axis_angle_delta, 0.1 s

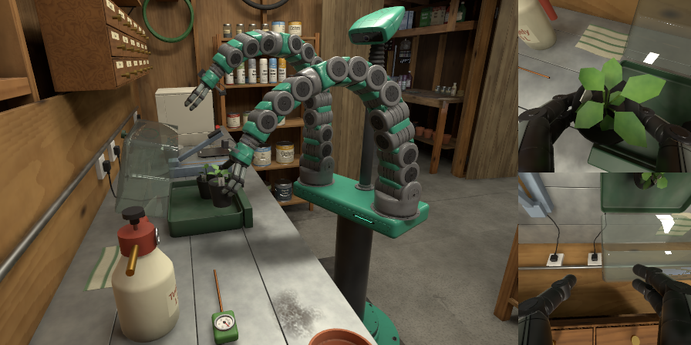R 639 -340 372, 67 -24 -70, 35 94 0, 79, tips 0 -49 146, 12 48 147, -12 47 147. L 722 15 157, 61 -8 -79, -14 -99 0, 66, tips 0 44 145, 12 -40 147, -12 -38 146. Camera 1194 829 532, -57 -75 -33, -79 61 -2

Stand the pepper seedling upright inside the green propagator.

right position: 0.0 0.0 0.0; rotation: 0.60 -0.16 0.78 0.1; gripper: 8.0; thumb: 0.0 0.0 0.0; index: 0.0 0.0 0.0; middle: 0.0 0.0 0.0
left position: -0.8 -5.1 -0.9; rotation: -0.71 0.31 -0.64 0.3; gripper: 5.0; thumb: 0.0 -2.3 -0.4; index: 0.0 2.1 -0.3; middle: 0.0 1.8 -0.3
